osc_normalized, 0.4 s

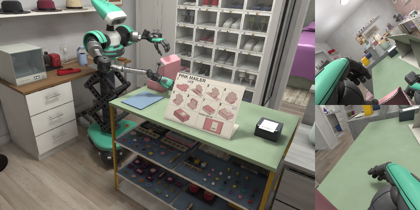R 681 -86 915, 14 75 -65, 98 -19 -1, 96, tips 15 -13 123, 21 106 124, 4 106 125, -13 107 122, -28 104 102. L 571 -52 1154, 55 -8 -83, -81 21 -55, 44, tips 15 -17 124, 21 -76 126, 4 -76 125, -12 -77 121, -28 -78 109. Base. Camera 1365 -1676 1594, -41 80 -44, 88 47 3

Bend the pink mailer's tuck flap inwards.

[0.000, 0.000, 0.000, 0.000, 0.000, 0.000, -1.00, 0.000, 0.006, 0.003, 0.000, 0.000, 0.000, 0.000, 0.000, 0.000, 0.000, 0.000, 0.000, 0.000, 0.000, 0.000, 0.239, 0.036, 0.130, 0.051, 0.436, 0.030, 0.08, 0.000, 0.000, 0.000, 0.000, 0.000, 0.000, 0.000, 0.000, 0.000, 0.000, 0.000, 0.000, 0.000, 0.000, 0.000, 0.000, 0.000, 0.000]
